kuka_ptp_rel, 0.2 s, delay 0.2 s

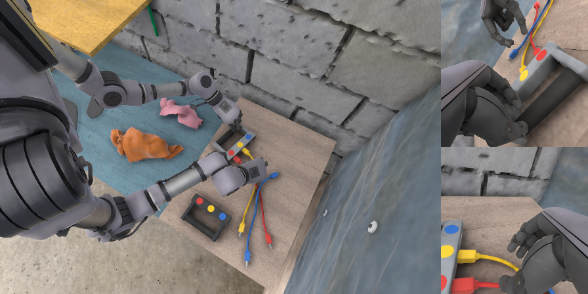R joints -11 -5 98 3 -41 18, 445 -213 67, 17 31 -93, 96 -28 8, 34, tips 15 22 124, 23 72 126, 5 72 125, -11 40 65, -27 38 59. L joints 13 -8 54 -134 55 71, 488 -28 44, 27 -14 -95, -13 97 -19, 17, tips 15 -31 124, 22 -63 125, 5 -63 125, -11 -40 66, -27 -38 59. Torso joints 613. Base. Camera 196 -419 917, 21 35 -91, 84 -54 -2

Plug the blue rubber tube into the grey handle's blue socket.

R: PTP_REL {A1 0.36, A2 -1.14, A3 -2.61, A4 -11.30, A5 0.98, A6 14.17}
R: GRIP(35.0)
L: PTP_REL {A1 -0.16, A2 -0.09, A3 0.49, A4 -0.82, A5 -0.04, A6 0.34}
L: GRIP(16.4)
L: SET_middle({middle_x 0.0, middle_y 1.1, middle_z 0.0})
